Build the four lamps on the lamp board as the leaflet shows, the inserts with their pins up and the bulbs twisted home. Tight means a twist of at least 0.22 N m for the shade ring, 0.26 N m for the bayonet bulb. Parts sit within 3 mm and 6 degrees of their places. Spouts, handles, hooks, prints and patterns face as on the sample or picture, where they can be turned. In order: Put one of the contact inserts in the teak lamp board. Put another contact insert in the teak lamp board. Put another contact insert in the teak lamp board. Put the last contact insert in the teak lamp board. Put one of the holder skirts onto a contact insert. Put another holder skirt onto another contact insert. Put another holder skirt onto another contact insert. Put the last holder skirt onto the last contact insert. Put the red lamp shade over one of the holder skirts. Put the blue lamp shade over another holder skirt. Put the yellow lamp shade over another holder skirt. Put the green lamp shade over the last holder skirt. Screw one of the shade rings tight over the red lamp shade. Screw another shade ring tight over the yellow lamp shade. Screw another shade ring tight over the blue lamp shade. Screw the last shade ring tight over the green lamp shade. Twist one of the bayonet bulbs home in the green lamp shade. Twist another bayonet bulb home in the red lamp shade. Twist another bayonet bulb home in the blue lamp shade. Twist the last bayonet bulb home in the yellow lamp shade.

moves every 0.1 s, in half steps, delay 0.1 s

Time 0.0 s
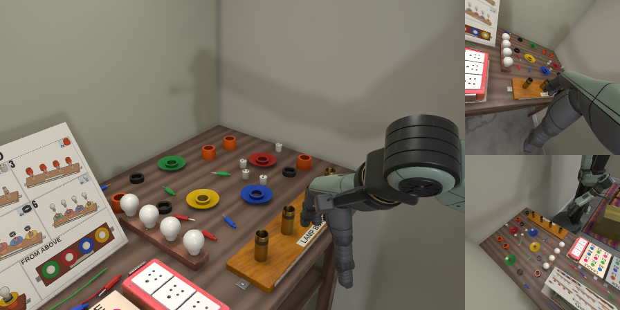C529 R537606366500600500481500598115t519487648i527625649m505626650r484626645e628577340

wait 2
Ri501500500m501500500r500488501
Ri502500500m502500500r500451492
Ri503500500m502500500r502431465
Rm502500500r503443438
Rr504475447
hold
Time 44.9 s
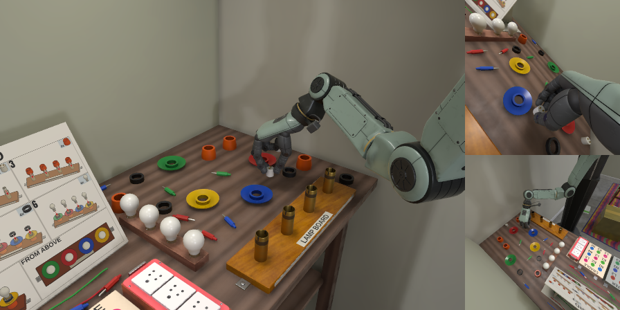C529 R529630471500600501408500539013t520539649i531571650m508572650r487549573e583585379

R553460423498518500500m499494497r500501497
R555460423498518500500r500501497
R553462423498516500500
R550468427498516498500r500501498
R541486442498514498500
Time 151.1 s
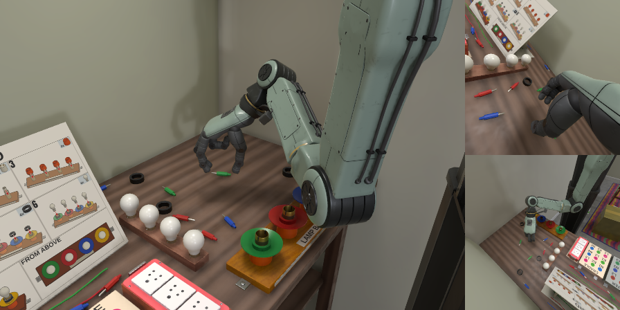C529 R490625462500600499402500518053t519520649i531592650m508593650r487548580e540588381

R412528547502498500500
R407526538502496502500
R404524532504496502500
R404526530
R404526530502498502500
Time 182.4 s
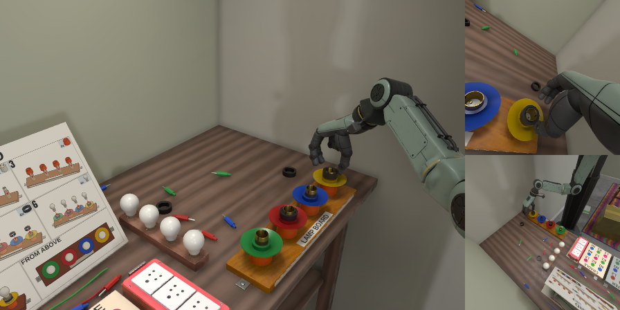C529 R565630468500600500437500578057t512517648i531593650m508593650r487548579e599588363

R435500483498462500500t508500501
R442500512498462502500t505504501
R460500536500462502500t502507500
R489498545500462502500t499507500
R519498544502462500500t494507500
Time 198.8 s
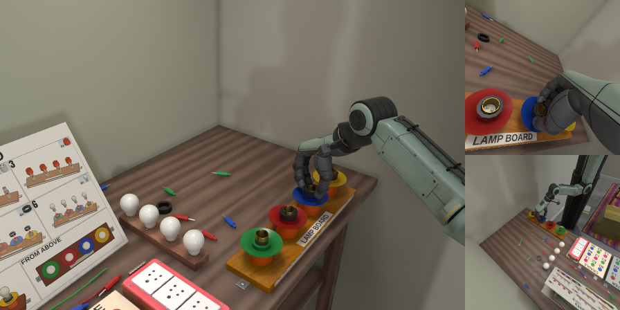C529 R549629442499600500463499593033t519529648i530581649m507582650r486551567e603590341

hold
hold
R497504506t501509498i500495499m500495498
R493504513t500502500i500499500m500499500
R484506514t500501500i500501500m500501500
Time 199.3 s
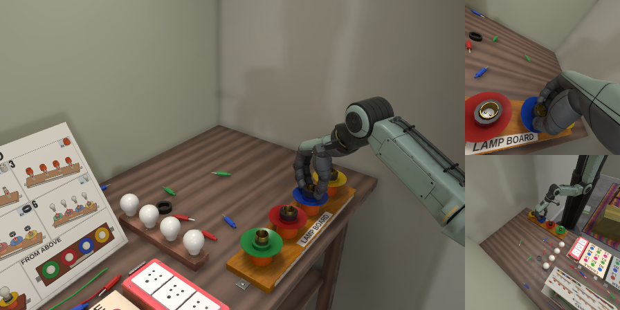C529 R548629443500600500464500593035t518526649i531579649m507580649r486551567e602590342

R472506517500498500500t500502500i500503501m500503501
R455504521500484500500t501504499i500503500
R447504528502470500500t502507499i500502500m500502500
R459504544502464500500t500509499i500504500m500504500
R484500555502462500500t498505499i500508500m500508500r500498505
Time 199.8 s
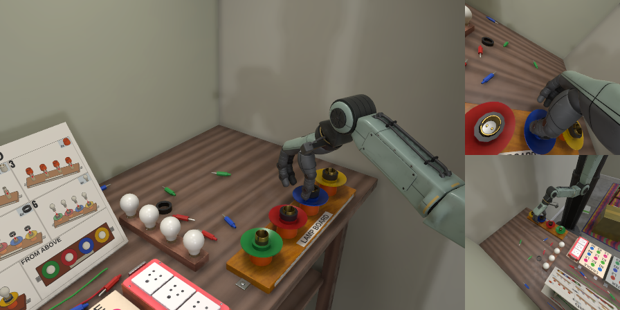C529 R538630449501600500448501585043t523522649i530584649m507584650r486551567e598590352

R518498542502460502500t496499499i500508500m500508500r501499506
R544498521500460502500t495496500m501506500r501500507
R552500488500462500500t494492500i500503500r500499507
R543502456500462500500t496488501
R517502437500462500500t500486502r500499504
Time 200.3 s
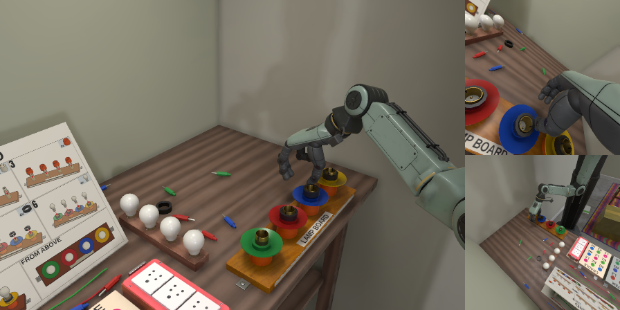C529 R546630451500600500421500561048t513525647i531592649m508593650r486549578e598589356

R487502432500462500500t504489502
R462502444498462500500t507494501
R446500464498462500500t507500500
R444500496500462500500t505503500
R451500521500462502500t502505500
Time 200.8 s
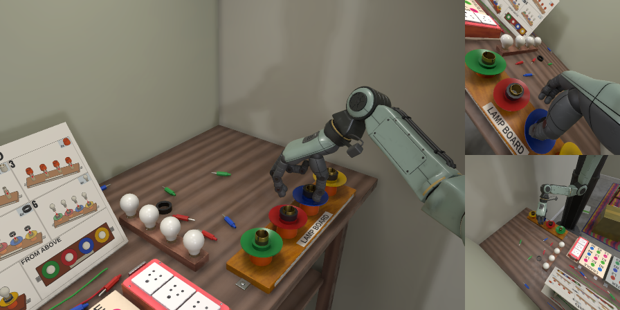C529 R537630439501600500404501528062t522512649i531593649m508593650r487549580e597589357

R476498540500462502500t499507500
R505498551500464502500t494507500
R535498544500474500500t491500500
R558500524500486500500t489492500
R559504490t492485501
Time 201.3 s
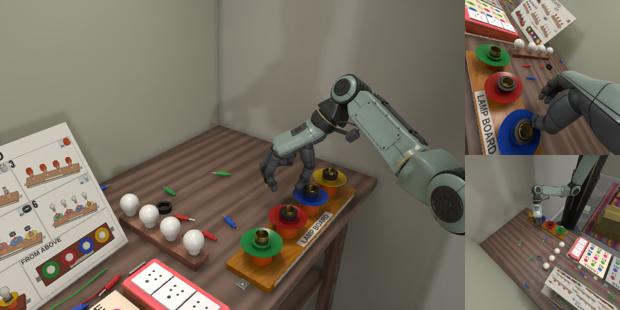C529 R539630449500600500400500503042t518531647i531593649m508593650r487549580e593586371

R547502459t498483501
R520500442t503488501
R492500445t507495501
R464502462t507500501
R449502484498500500500t505504500
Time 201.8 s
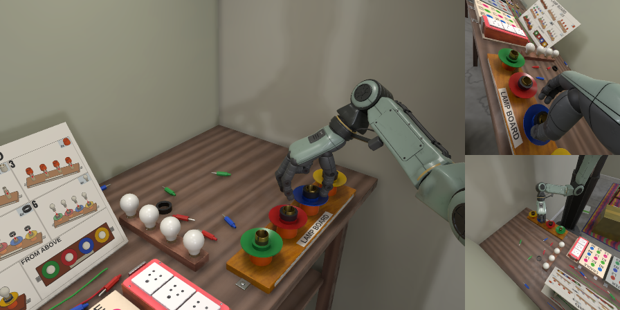C529 R542630437500600501400500502064t518510649i531593649m508593650r487549580e596589361

R448502512t503507500
R456502537t500510500
R484500557t495510500
R515500562
R543500545t490498500
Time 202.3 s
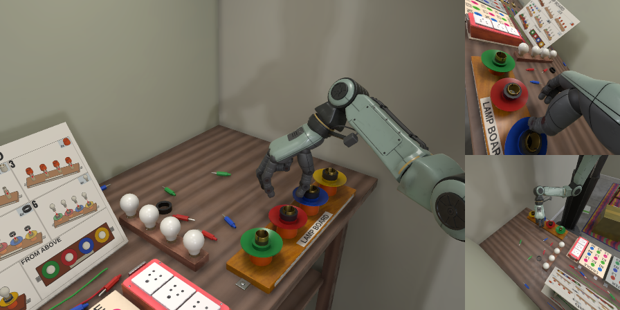C529 R534630446500600500400500503045t524529648i531593649m508593650r487549580e592586370

R561500517t491492500
R558500482t496488501
R541500456t500487501
R512500443t506491501
R486500444t509497501
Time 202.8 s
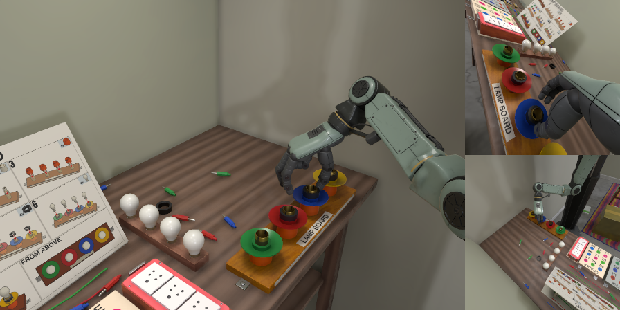C529 R545630441500600500400500502061t512513648i531593649m508593650r487549580e596588364

R462502464t509502501
R445502488t507506500
R446502518t503507500
R457502546t500509500
R492500559t496506500
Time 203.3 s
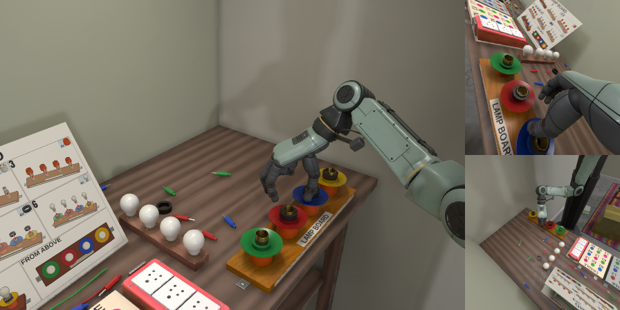C529 R533630440501600500400501502055t526519649i531593649m508593650r487549580e593587366

R528498559t494503499
R552498536t494498500
R564498505t495493500
R557502472t498490501
R545502455t502487501
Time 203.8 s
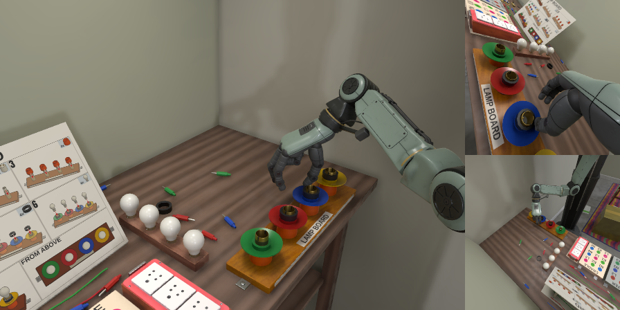C529 R543630447500600500400500502046t511528647i531593649m508593650r487549580e595587369

R534504461t508487502
R524504479t511493502
R515500496t505499501
Rt501503500
Rt500504500
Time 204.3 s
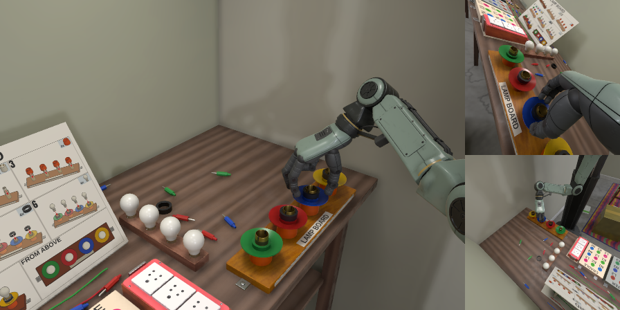C529 R549630442500600500400500502058t520516649i531593649m508593650r487549580e597588364

Rt499503500
Ri500499501m500498500
Rt500504500i500496501m500495500
Rt500505500m500495500
Rt500505500i500494500m500495500
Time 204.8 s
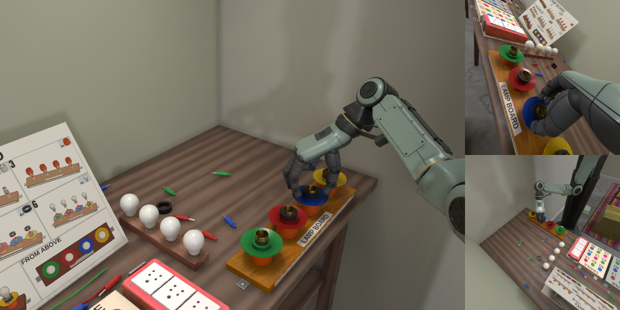C529 R549630442500600500400500502048t520522649i530589650m508589650r487549580e597588364

Rt500505500i500494500m500495500
R500500500t500505500i500494500m500495500
Rt500505500i500494500m500495500
Rt500501500i500493500m500495500
Rt500502499i500498499m500499499
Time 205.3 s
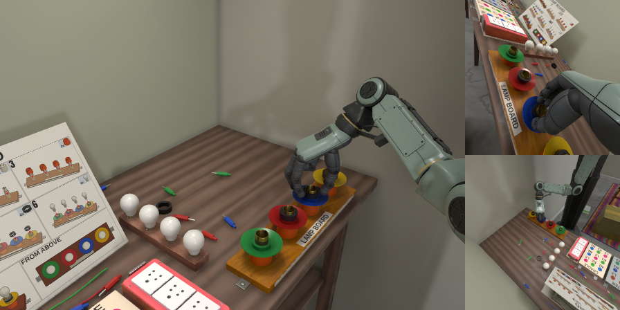C529 R549630442500600500400500502037t520526649i531581651m508582650r487549580e597588364

Rt501512497i499494498m500495498r500500499
Rt502523495i499490497m499491497r500500496
hold
Rr500500496
Rt501520495i498490497m500491497r500500497
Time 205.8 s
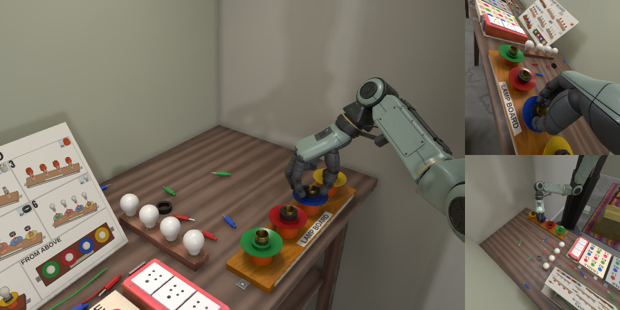C529 R549630442500600500400500502034t520528649i531580650m508582650r487549575e597588364

Rr500500497
Rr500501497
R500500500500504500500
R500500500500530500500r500501497
R500500500500560500500
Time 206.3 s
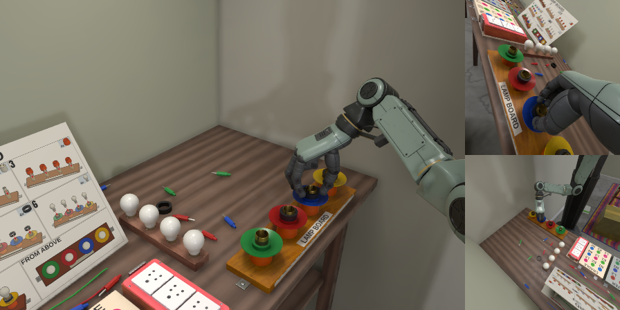C529 R549630442500600499401500512033t518528649i531580650m508582650r487550571e598588361

R500500502502572500500t504523494i499489497m499489496r500501497
R500498502502574500500t508527493i498488497m499486495
R502498502500570500500t510528492i498488497m499485494r500501498
R502500502502562500500t512527493
R502498502502540500500t514527493
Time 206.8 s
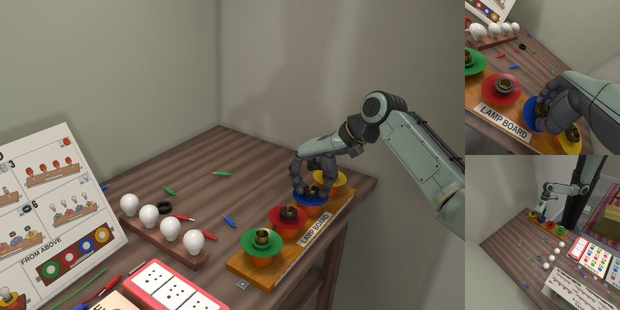C529 R548630442500600500428500569031t511530648i532578649m508582650r486551567e601590345

hold
R502498502500506498500t516527492i497488496m499484494
hold
Rt518527492
Rt514522495i497491498m499487496
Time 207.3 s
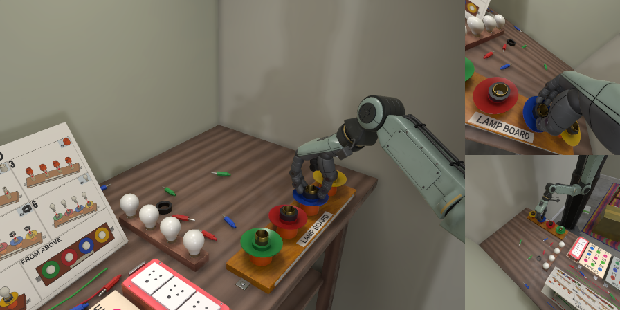C529 R548630442500600500432500574031t512530648i533578649m508583650r486551567e602590344

Rt506508499i499496499m500495499
R502496502t499500500i500500499m500500499
Rt499499500i500501500m500500499
Rm500501500
R502498500t500500499i499500500m500501500
R500496500500500500500t500498499i499502499m500503500
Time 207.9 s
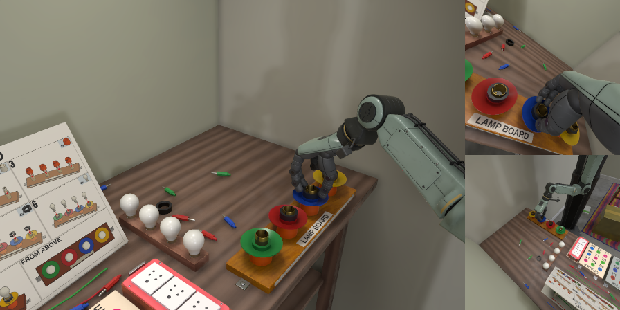C529 R549630442500600500433500574036t511528648i533580650m509585650r486551567e602590344

R492480501500496500500t503494500i499508500m500506500r500499503
R478462502500490500500t505492501i499513500m500508500r500497507
R447468502500488500500t506494501i499510500r500497508
R417488505500486500500i499504500m500502500r500499507
R401504507498484500500t503499500r500500505
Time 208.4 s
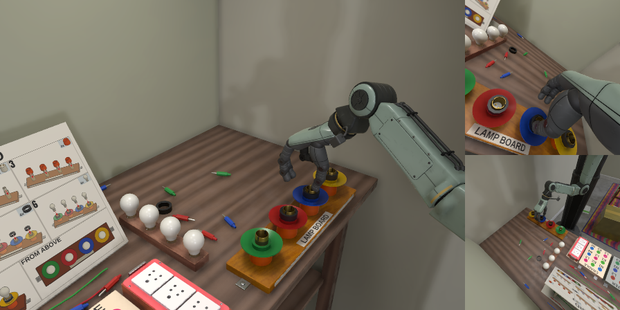C529 R537624443500600500427500568054t517520648i531593649m509593650r487548576e598590351

R399512507498484500500r500500504
R401514507500484502500
R401514505502484502500
R401514505502484502500
R401516505500484502500
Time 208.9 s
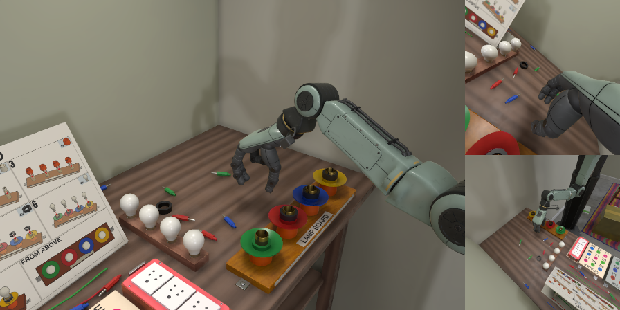C529 R509627445501600500417501556054t519520648i531593650m509593650r487548580e587587364

R399516507500484502500
R399516507500484502500
R401516505500484502500
R401514505500484502500
R401514507502484502500
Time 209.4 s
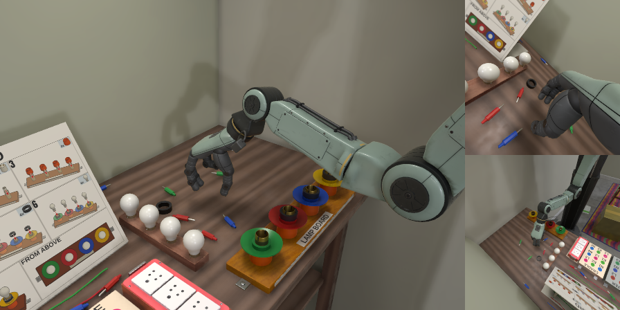C529 R481632446501600499410501543054t519520648i531593650m509593650r487548580e570580377

R401516507502484502500
R411518506500484502500
R421520505500486502500
R443526504502490502500
R466530502502492502500
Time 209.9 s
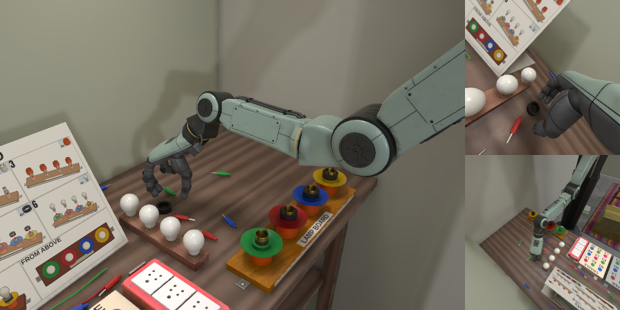C529 R458637448501600500405501530054t519520648i531593650m509593650r487548580e552567388

R484524502
R496510502
R502504500500500502500
hold
hold
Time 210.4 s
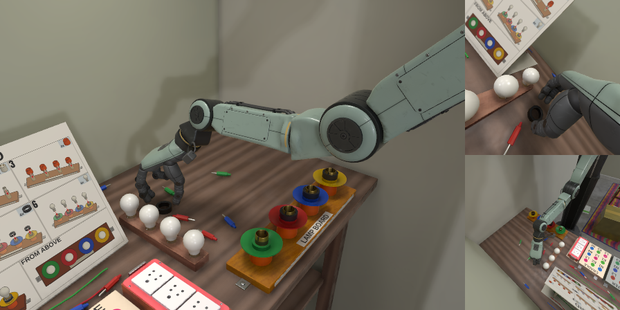C529 R456640448500600500404500528054t519520648i531593650m509593650r487548580e550564389

hold
hold
R500500500
hold
R500500502
hold
R500500500
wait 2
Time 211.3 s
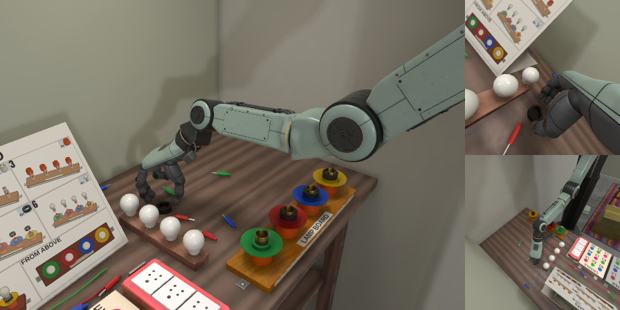C529 R456641448500600500404500528054t519520648i531593650m509593650r487548580e550564390

R500508500
R500518500
R500522500
R500520500
R500514500
hold
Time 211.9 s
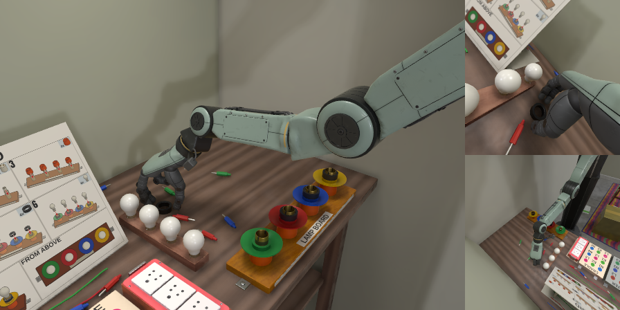C529 R456645448500600500404500528054t519520648i531593650m509593650r487548580e548562391

hold
hold
hold
R500502500t501500500
R500504500t501504500i500496500m500496500
Rt500505500m500495500
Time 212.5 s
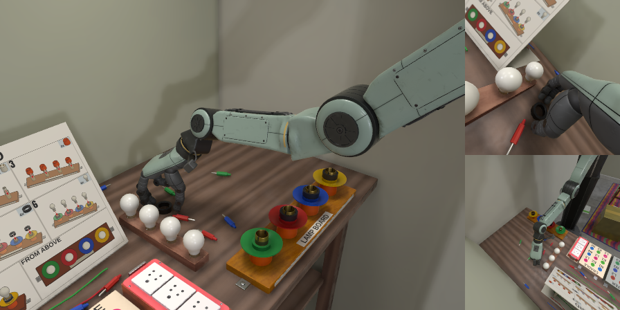C529 R456646448500600500404500528053t519520648i531592650m509593650r487548580e548562391

Ri500495500m500495500
R500500500t500504500i500496500m500495500
Ri500496500m500495500
Rt500503500i500496500m500495500
Rt500503500i500496500m500495500
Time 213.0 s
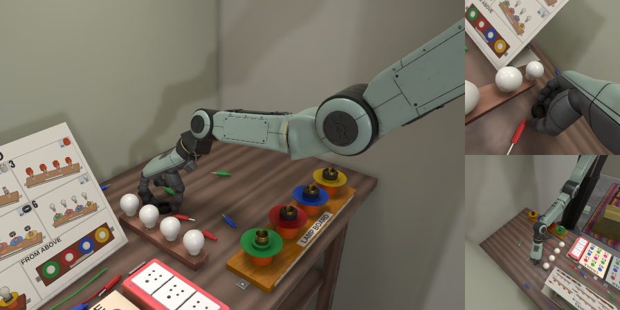C529 R456646448500600500404500528039t520526648i531585650m509584650r487548580e548562391

Rt500504500i500496500m500495500
Rt500499500i500496500m499500500
Ri500499500
Rt500507499i499499500m500496499r500500499
R502496498500498500500t501513498i499497499m500494498r500500496
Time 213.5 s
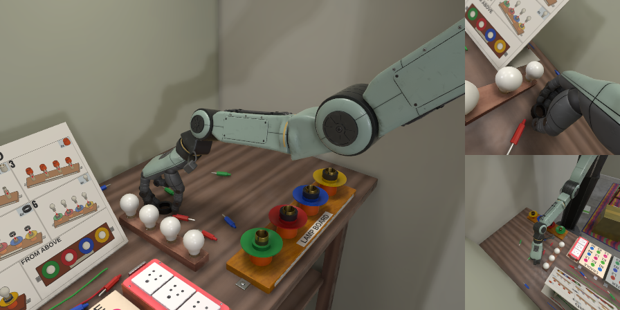C529 R456646448500600500404500528036t519526649i531581650m508581650r487548579e548562391

R507474495500496500500t501508499i499498500m500496499
R513452489500492500500t501508498i500497499m500495498r500500496
R527452477500490500500t500510498i500496499r500500497
R540464466500490500500t500511498i499495499m500494498r500500497
R549470459500490500500t500513498i499494499m500493498r500501497
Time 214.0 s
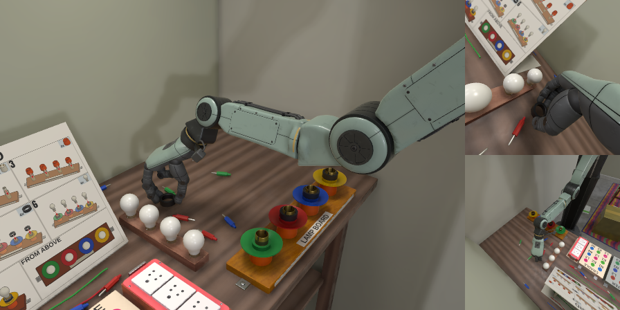C529 R462636444500600501402500521034t520528648i531581650m508581650r487548573e557571385

R560472452498488500500t501515497r500501497
R568476445498486498500m500492497r500501497
R571476441498486498500i499493498r500501497
R573476440498486500500
R573478440498486500500
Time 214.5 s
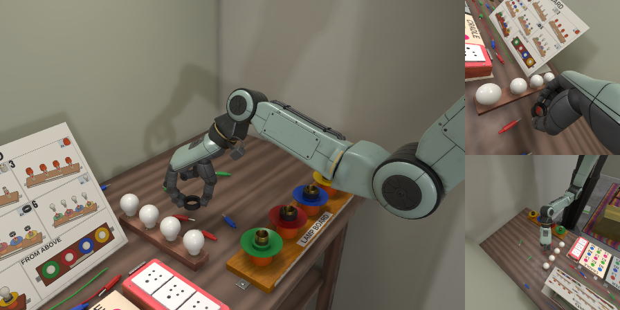C529 R480629429499600501400499509033t520528649i531581650m508581650r487550569e573582372

R573478440498484498500r500502499
R573476440498484498500
R573476442498486498500
R573476440498486498500
R573478442498486498500
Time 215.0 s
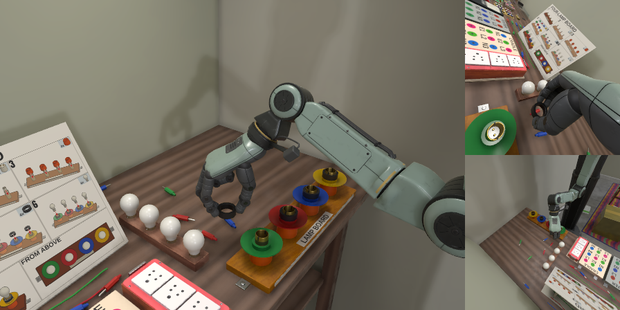C529 R501622412499600501400499495033t520528649i531581650m508581650r487552568e589588358

R568484445498486498500
R560492450498488498500
R540508464498490498500
R522520480498492500500
R509516493
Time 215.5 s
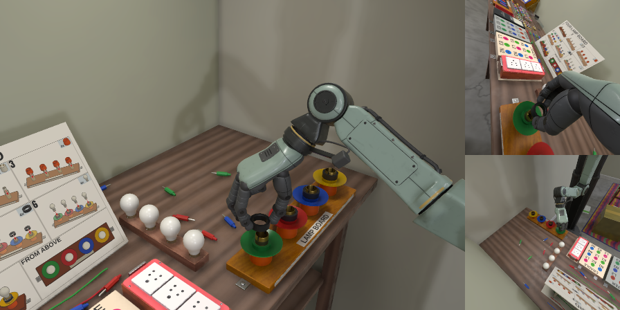C529 R515622401499600501401500485033t520528649i531581650m508581650r487552568e598590348

R502506498498498498500
hold
hold
hold
R500500500
R500504500
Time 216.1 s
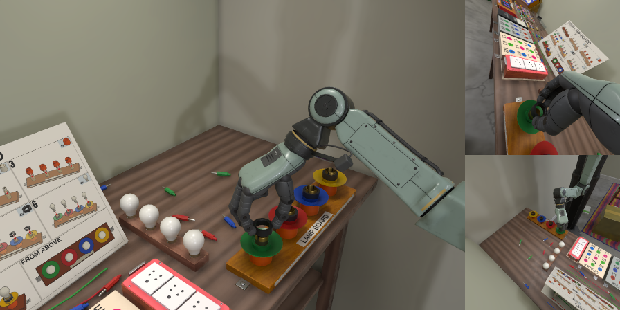C529 R515623400500600500401500484033t520528649i531581650m508581650r487552568e598590348

R500508500
R500510500
R500510500
R500510500
R500510500
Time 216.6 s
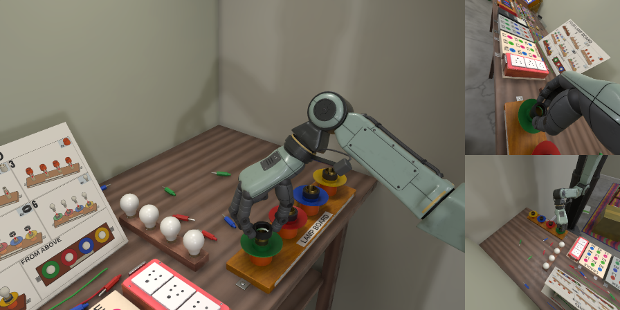C529 R515625400500600500401500484033t520528649i531581650m508581650r487552568e599590348

R500510500
R500510500
R500510500
R500510500
R500510500
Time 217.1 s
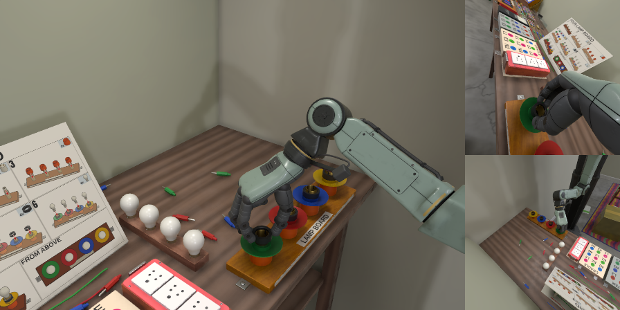C529 R515628400500600500401500484033t520528649i531581650m508581650r487552568e599590347

R500508500
R500504500
hold
hold
R500504500500528500500
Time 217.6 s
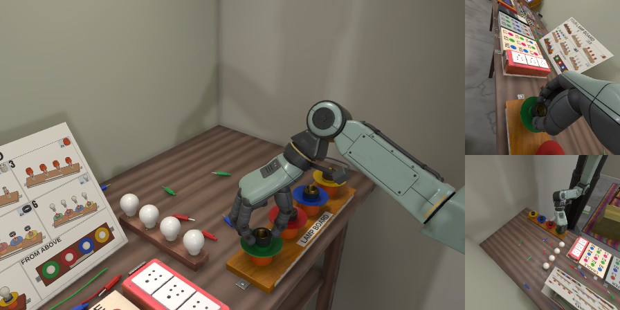C529 R515629400500600500401500484033t520528649i531581650m508580649r487552568e599590347

R500504500500556500500
R500504498500564500500
R500504498502562500500
R500504500502558500500
R500504500500556502500
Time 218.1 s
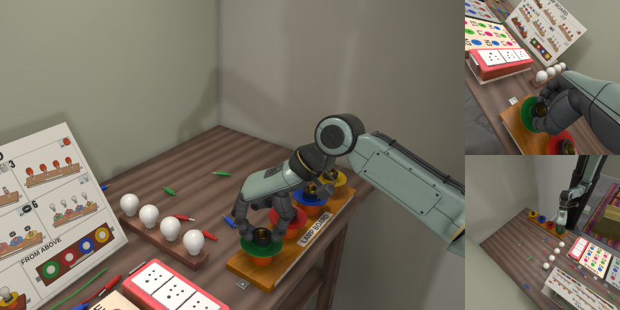C529 R515629400500600500408500538033t519528648i531580649m508581649r487552568e608589339

R500502500500554502500
R500502500502540500500
hold
R500502500500504500500
hold
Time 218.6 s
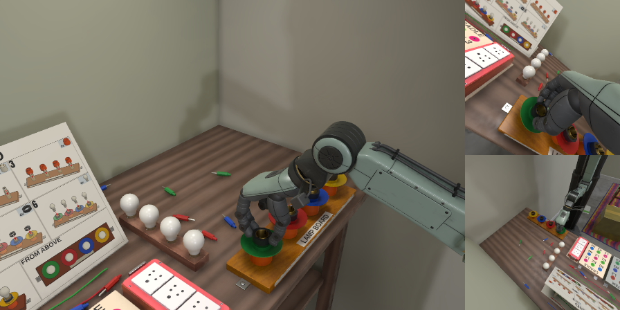C529 R515629400500600500422500563033t519528648i531580649m508581649r487552568e611589338

Ri500495499m499493498
R496504502t501507499i500498500m500497500
R489504507t500499500i499500500m501500500
R481504508i500501500m500501500
R472506503i500502500m500502500
R458506497500490500500t501504500i500502500m500502500
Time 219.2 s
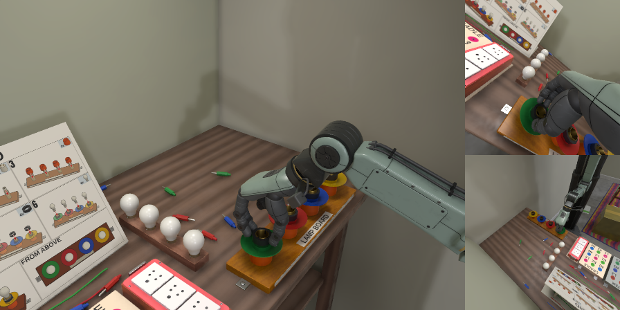C529 R513629401500600500422500563042t517520649i531581650m508581650r487552568e609589340

R444506494500474500500i500502500m500502500
R441504510502466502500t501508499i500506500m500506500r500499501
R450502533502462502500t499506499i500510500m500510500r500498505
R479500546500462500500r500497508
R515500546500462500500t494499499r500497508
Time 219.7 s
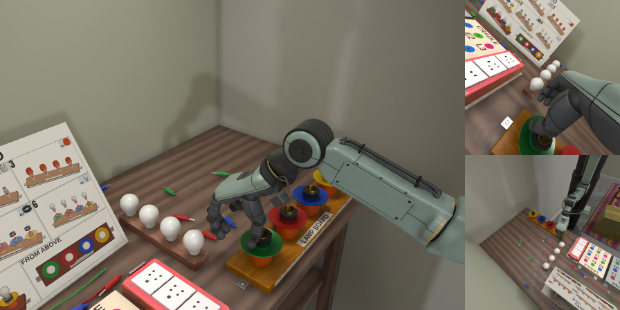C529 R500630403501600500408501540048t524523649i531590650m509590650r487550571e597590348

R544500525500462502500t493496499r500499506
R559500496500460502500t494492500r500500504
R552502467500460500500t498489501
R532502445500462500500t502489501
R507502434500464500500t506492501
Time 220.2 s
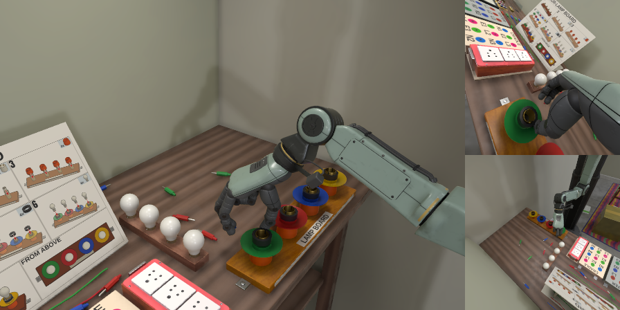C529 R510630404500600500400500504054t512519647i531592650m509592650r487548579e600590346

R483500436498464500500t508498501
R461500451498462498500t507503501
R446500480500462500500t505507501
R451500511498462500500t501510500
R466500537498462500500t496509500
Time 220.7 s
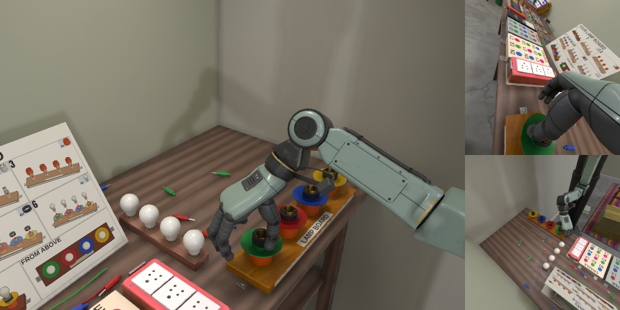C529 R503631392500600500405501469061t528512649i531592650m509592650r487548579e592589353

R494498552500464502500t493506500
R529500549500466502500t490497500
R553500528500476500500t491491501
R562502501t495486501
R551500473t500488501
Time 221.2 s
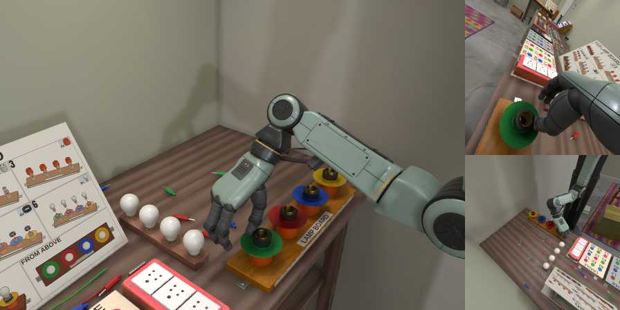C529 R507630401500600500417500445049t514524648i531592650m509592650r487548579e588588359

R533500453t505493501
R506500446t508498501
R475502451t508504500
R453502469t505508500
R440502495t501511500
